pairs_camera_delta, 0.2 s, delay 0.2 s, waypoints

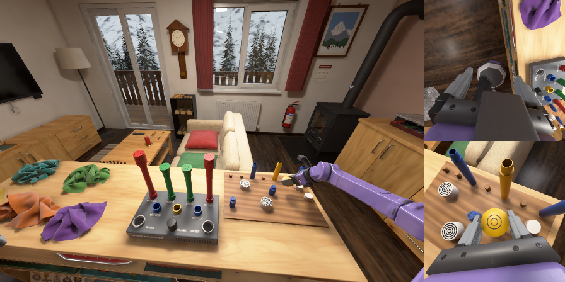R 415 213 769, -31 40 86, 85 -28 44, 56. L -534 261 298, 0 84 54, 48 -47 74, 94. Base. Camera 711, 0 -84 -54

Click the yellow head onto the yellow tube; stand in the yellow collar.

R: position x=-10 y=-86 z=-14 rotation rx=+0.4 ry=+12.1 rz=+7.8 grip=-10 | L: position x=-1 y=+0 z=+0 | base forward=+0 left=+0 turn_left=+0.0
